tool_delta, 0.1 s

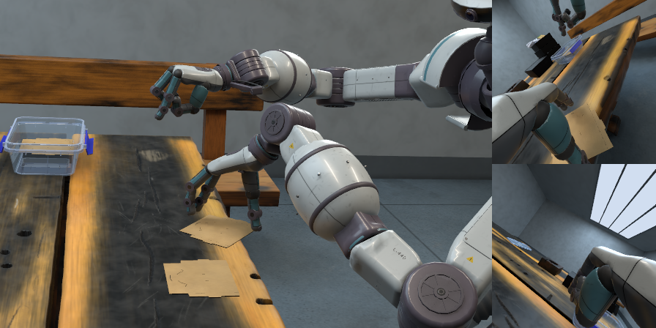R -165 409 1651, -58 76 -29, -69 -65 -34, 0, tips 29 54 100, 26 59 153, 9 55 93. L 2 559 1429, -5 100 -1, 90 5 -43, 119, tips 22 14 152, 30 -130 154, 6 -130 154. Camera 1373, 2 30 95, 100 -8 0

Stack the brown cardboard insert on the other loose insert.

R500500500t501501500i500502500m500500500 L499500512501501507500t500500500i500500500m500500500
